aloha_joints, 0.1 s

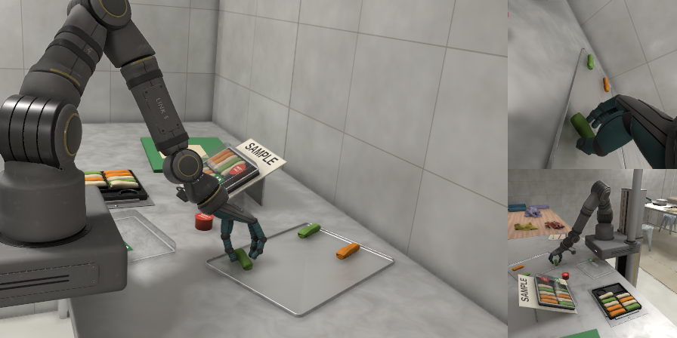R joints -62 43 -43 136 24 -20 10, 430 29 21, 6 -27 -96, 99 -9 9, 27, tips 12 19 105, 18 59 106, 3 60 105. Torso joints 568. Base. Camera 13 -848 510, 41 86 -30, 91 -41 9
[-1.075, 0.754, -0.749, 2.381, 0.422, -0.344, 0.176, 0.34, 0.012, 0.019, 0.105, 0.018, 0.059, 0.106, 0.003, 0.060, 0.105, 0.568, 0.000, 0.000, 0.000]

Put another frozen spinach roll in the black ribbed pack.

[-1.075, 0.754, -0.749, 2.382, 0.422, -0.344, 0.176, 0.19, 0.013, 0.026, 0.105, 0.018, 0.053, 0.105, 0.003, 0.055, 0.105, 0.568, 0.000, 0.000, 0.000]
